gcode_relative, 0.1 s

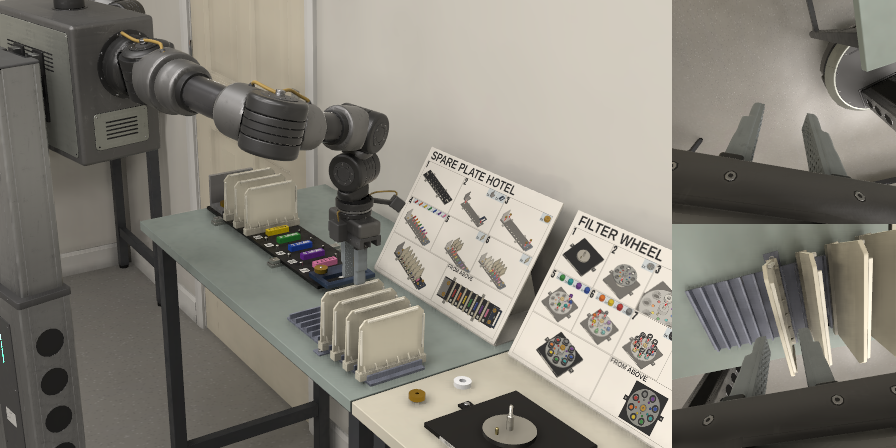R 277 -591 148, 0 0 -100, -18 -98 0, 30. L 394 391 198, 0 0 -100, -68 -73 0, 40. Base. Camera -912 -1887 947, 62 70 -37, 75 -66 0

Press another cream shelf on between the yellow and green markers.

T1 G91 G1 X-0.1 Y0.4 Z-11.4 A0.0 B0.0 C0.3 S30.3
